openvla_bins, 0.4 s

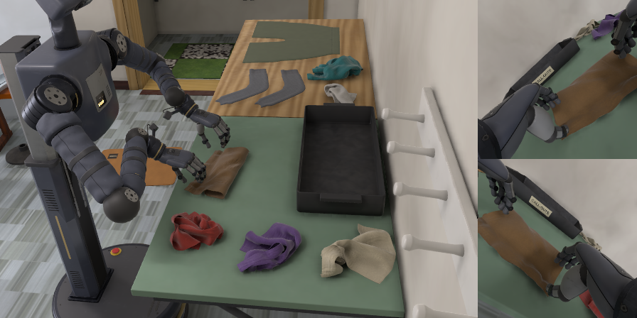R -151 60 1677, 33 78 52, 94 -22 -27, 47, tips 15 16 124, 21 78 125, 4 78 125, -13 78 122, -28 80 109. L -83 -53 1832, 30 85 42, -86 5 50, 47, tips 15 -16 124, 21 -78 125, 4 -78 125, -13 -78 122, -28 -81 110. Base. Camera 1019, -6 -83 -55

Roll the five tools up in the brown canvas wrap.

133 122 124 137 127 137 153 128 124 128 128 131 128 128 132 128 128 131 128 128 132 128 131 124 123 127 121 136 152 128 131 128 128 125 128 128 124 128 128 125 128 128 125 128 128 128 128
